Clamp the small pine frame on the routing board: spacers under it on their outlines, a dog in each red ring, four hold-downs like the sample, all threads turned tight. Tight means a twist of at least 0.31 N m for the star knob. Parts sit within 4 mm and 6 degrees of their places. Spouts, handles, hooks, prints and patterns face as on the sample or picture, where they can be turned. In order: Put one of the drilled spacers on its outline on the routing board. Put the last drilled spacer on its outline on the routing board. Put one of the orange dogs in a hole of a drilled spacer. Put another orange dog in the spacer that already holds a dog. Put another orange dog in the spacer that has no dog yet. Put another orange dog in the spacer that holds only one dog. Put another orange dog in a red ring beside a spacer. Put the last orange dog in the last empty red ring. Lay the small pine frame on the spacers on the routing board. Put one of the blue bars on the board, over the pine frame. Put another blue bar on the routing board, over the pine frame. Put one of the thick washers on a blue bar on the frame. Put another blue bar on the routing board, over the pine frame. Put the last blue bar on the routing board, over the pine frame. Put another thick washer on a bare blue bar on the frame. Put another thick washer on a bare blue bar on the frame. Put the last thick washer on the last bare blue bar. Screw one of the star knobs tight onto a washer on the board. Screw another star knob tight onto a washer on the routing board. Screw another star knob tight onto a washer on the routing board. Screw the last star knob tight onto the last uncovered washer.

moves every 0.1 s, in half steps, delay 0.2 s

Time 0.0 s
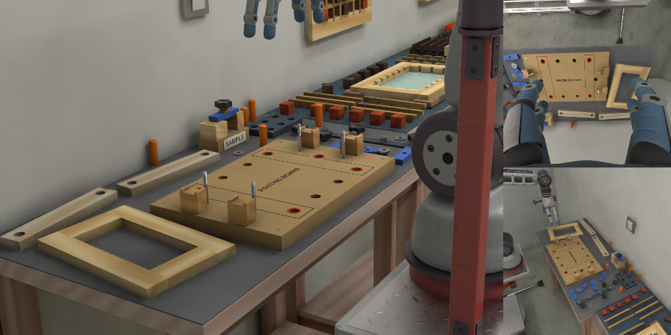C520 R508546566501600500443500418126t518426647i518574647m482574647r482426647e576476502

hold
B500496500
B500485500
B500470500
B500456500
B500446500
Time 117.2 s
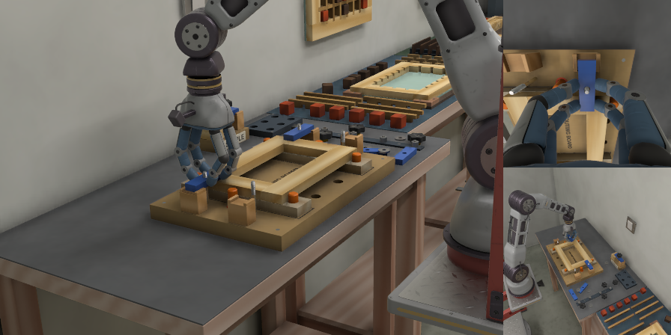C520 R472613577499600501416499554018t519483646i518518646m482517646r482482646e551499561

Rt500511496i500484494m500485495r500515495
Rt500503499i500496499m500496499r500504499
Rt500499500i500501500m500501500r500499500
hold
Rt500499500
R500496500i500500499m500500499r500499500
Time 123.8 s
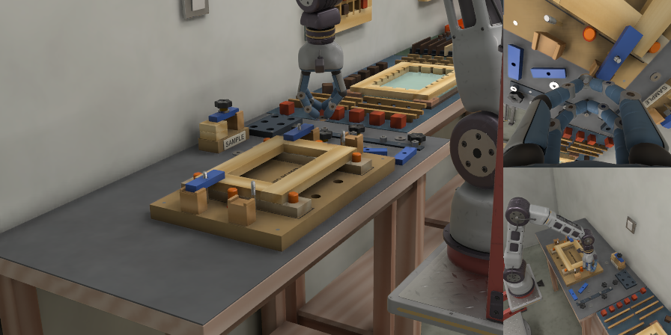C520 R526605651502599512400501508008t519488646i518512646m482505643r482494643e575495578

R470506479
R486506492
R496502498
R500500500
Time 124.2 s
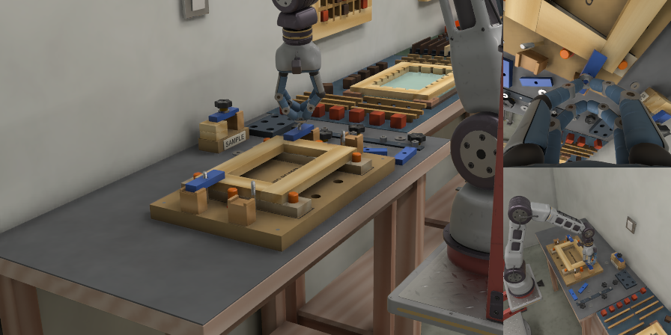C520 R516605645502599512400501507008t519488646i518512646m482505643r482494643e571496577

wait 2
R500502500
R497504501
R497510501
R499516502
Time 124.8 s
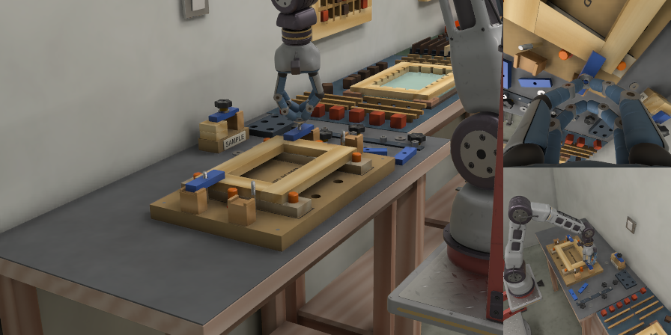C520 R516605645502599512400501507008t519488646i518512646m482505643r482494643e571496577

R500518500
R501516498
R501510498
hold
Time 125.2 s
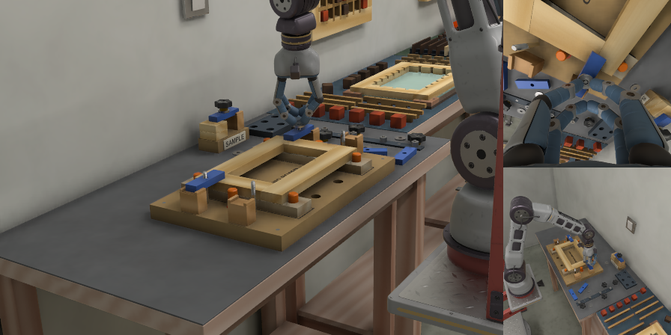C520 R516608645502599512400501507008t519488646i518512646m482505643r482494643e569496578

hold
R499500502t500515493i500478489m500487493
Rt500509496i500486493m500494497r500506497
R500498500t500497499i500501498m500508501r500492501
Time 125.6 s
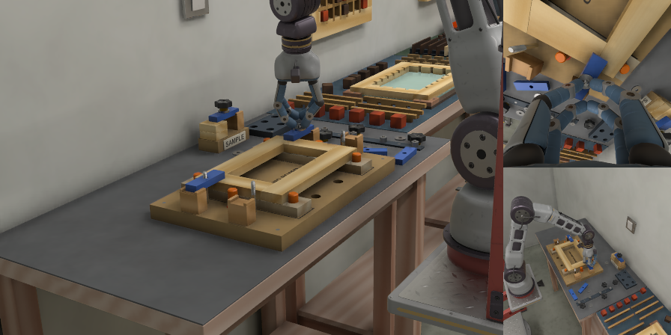C520 R516609645502599512400501507008t519488646i518512646m482505643r482494643e569496579

Rt500488500i500512500m500519503r500482503
R500500500t500487500i500515501m500519503r500482503
R500498500t500490501
R500484500t500497501i500505501
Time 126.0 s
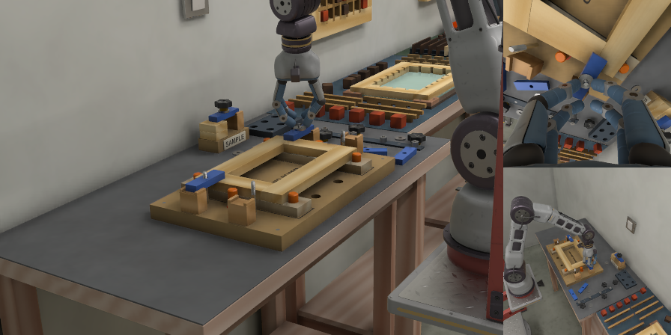C520 R516609645502599512400501507020t519481646i518517646m482516645r482484645e569496579

R506468501i500501500
R535466498497506501500
R569474494496514503500
R597494493494522503500
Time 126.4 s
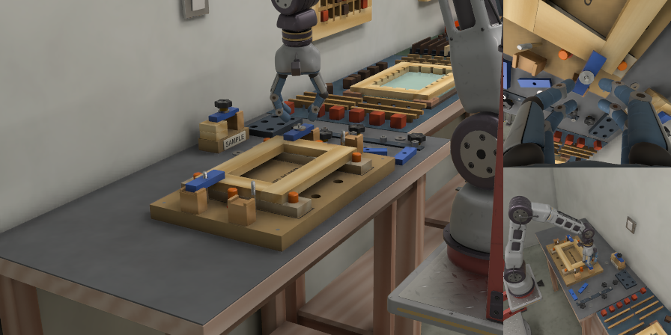C520 R517605645501599512400501508034t519475647i518525647m482525646r482475646e570496577

R608516492492528502500
R613530493492530502500
R611532492492530502500
R611534492493530501500
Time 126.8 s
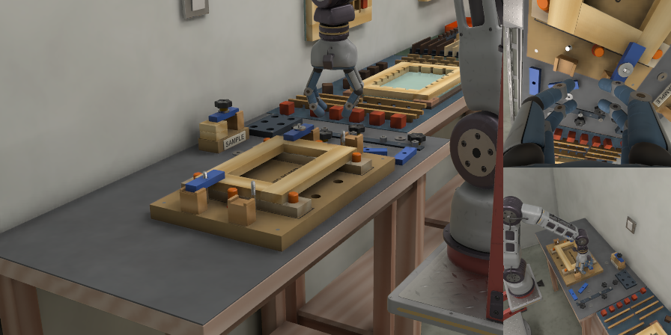C520 R537605643501600507403499524034t519475647i518525647m482525646r482475646e580493572

R608536492493530501500
R601540493494526499500
R587546495494520499500
R555546495496512498500
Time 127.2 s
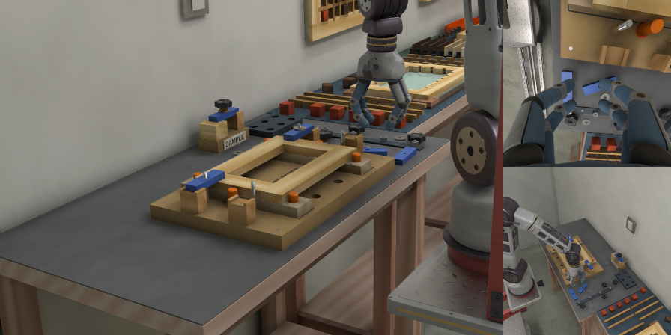C520 R560612641499600502411499545034t519475647i518525647m482525646r482475646e586492570

R522540498
R503524499
R500508500
R500500500
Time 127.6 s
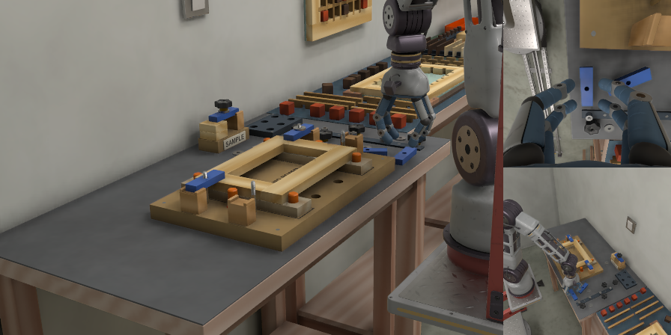C520 R570620641500600499414500551034t519475647i518525647m482525646r482475646e587493575

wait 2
R500506500
R500516500
R500526500
R500530500
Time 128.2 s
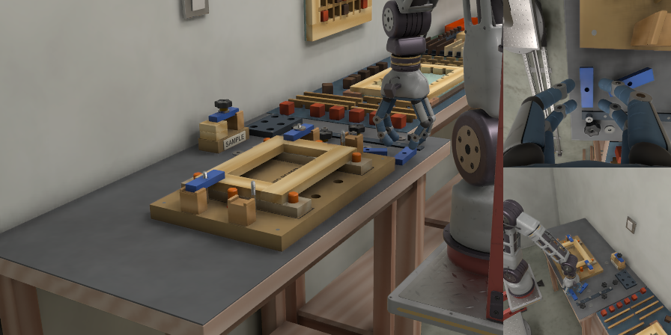C520 R570622641500600500414500551034t519475647i518525647m482525646r482475646e587493576

R500526500
R500518500
R500510500
hold
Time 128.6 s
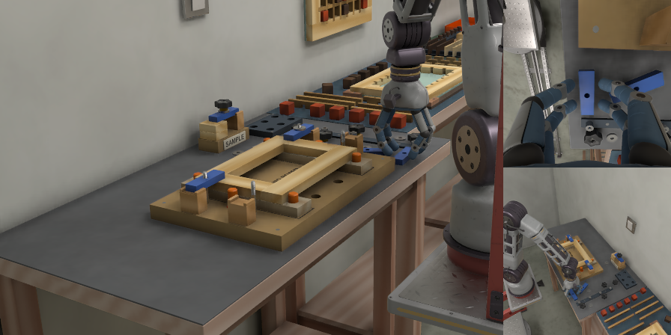C520 R570627641500600499414501551034t519475647i518525647m482525646r482475646e586494580

hold
R500502500t500503499i500498500m500499500r500501500
Rt500506499i500495500m500496500r500504500
Rt500506500m500492500r500508500
Rt500504500i500495500m500496500r500504500
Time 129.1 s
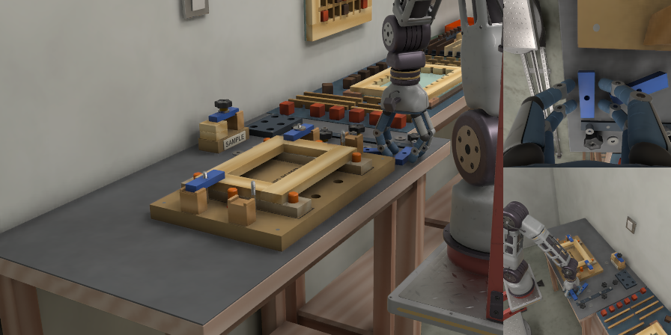C520 R570629641500600499414500551033t519476647i518525647m482525646r482475646e585495581

Rt500504500i500495500m500496500r500504500
Rt500501500i500499500m500499500r500501500
Rt500507498i500491497m500490497r500510497
Rt500513495i500481492m500482493r500519493
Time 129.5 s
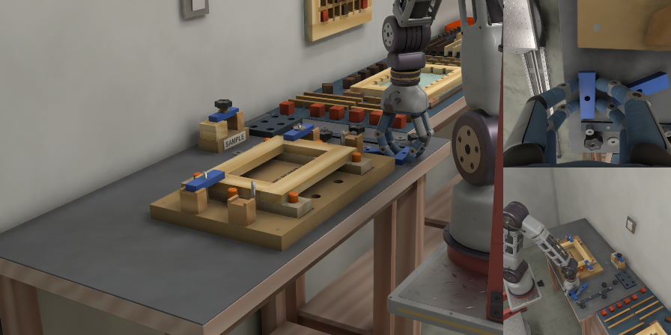C520 R570629641500600499414500551022t519482647i518520647m482519646r482481647e585495581

Rt500517492i500475488m500476489r500524489
R500498500t500516493i500476490m500477490
R500490500i500477490r500522490
R500480500
R500462500
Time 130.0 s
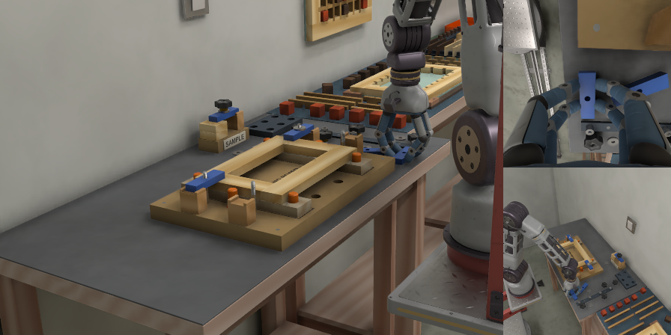C520 R570629640500600499414501551018t519484646i518518646m482518646r482483646e585495581

R498444499500502500500
R487424495
R469416486500504500500
R445426475
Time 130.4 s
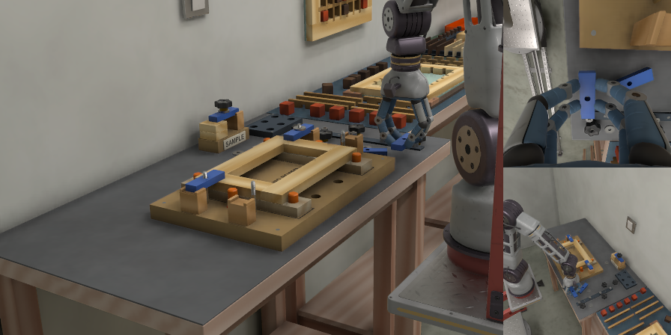C520 R570621641500600500414500552018t519484646i518518646m482518646r482483646e587493575

R424448464500504500500
R411470459
R407484457499504502500
R410492461
